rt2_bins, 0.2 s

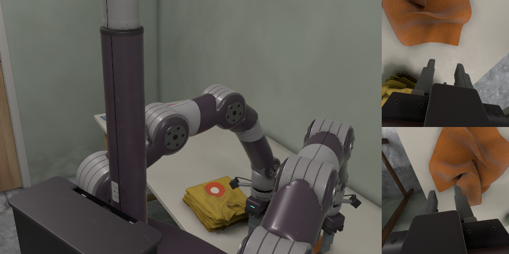R 564 -123 869, 3 0 -100, 45 89 2, 34. L 509 50 867, 1 0 -100, -100 6 -1, 40. Base. Camera -394 -362 1648, 73 54 -42, 61 -79 3

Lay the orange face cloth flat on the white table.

0 130 125 116 128 130 154 162 127 116 116 129 129 134 151 128 128 128
